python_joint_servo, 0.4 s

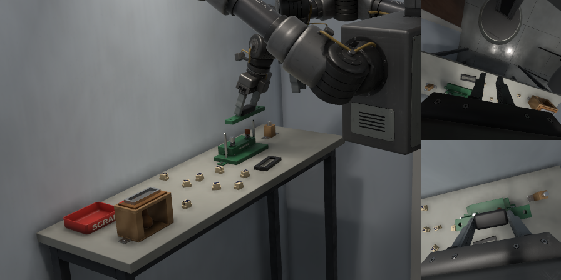R joints 103 1 -106 75 -68 -4 -27, 649 -2 147, 38 8 -92, 21 -98 0, 67. L joints 126 20 -88 136 -70 32 -130, 333 100 279, -1 -6 -100, -28 96 -5, 24. Torso joints 740. Camera -863 1384 712, 74 -60 -31, -65 -76 -7
right.servo_j([1.791, 0.012, -1.847, 1.304, -1.180, -0.068, -0.465])
right.gripper.move(0.067)
left.servo_j([2.200, 0.341, -1.539, 2.374, -1.214, 0.555, -2.262])
left.gripper.move(0.024)
torso.move(0.740)

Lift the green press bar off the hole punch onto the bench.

right.servo_j([1.757, 0.226, -1.875, 1.620, -1.151, -0.193, -0.390])
right.gripper.move(0.058)
left.servo_j([2.134, 0.360, -1.589, 2.290, -1.229, 0.450, -2.075])
